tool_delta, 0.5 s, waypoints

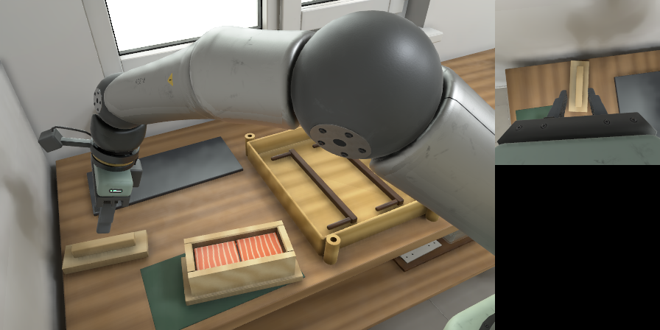R -261 458 443, -37 93 -8, -36 -6 93, 40. Base. Camera 1384, -2 63 78, 100 3 0

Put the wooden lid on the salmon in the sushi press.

R490504572500497515500 B500500500
